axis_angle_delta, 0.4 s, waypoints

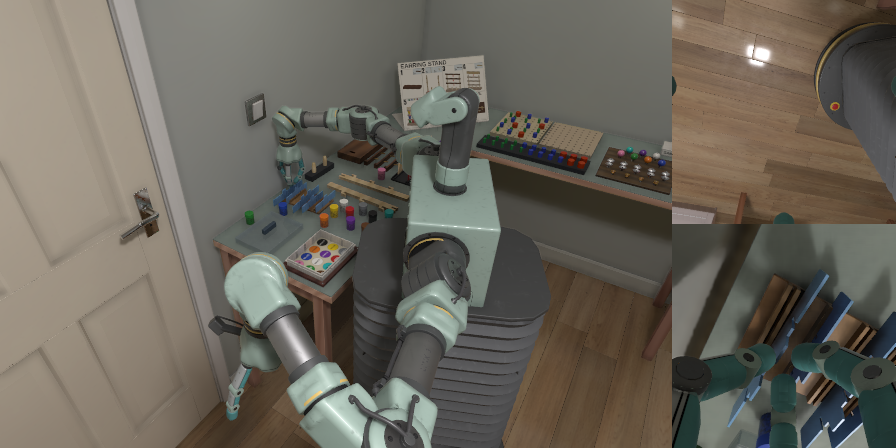R 533 -567 65, 0 0 -100, -91 42 0, 14, tips 0 -15 147, 13 7 147, -13 7 147. L 307 402 266, 0 0 -100, 35 -94 0, 142, tips 0 82 147, 71 -41 147, -71 -41 147. Base. Camera 107 862 966, 15 -79 -60, -99 -17 -2

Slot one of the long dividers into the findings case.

right position: -0.1 0.0 -1.6; gripper: 1.4; index: 0.0 0.0 0.0; middle: 0.0 0.0 0.0
left position: 0.0 0.0 0.0
base: 0.0 0.0 0.0
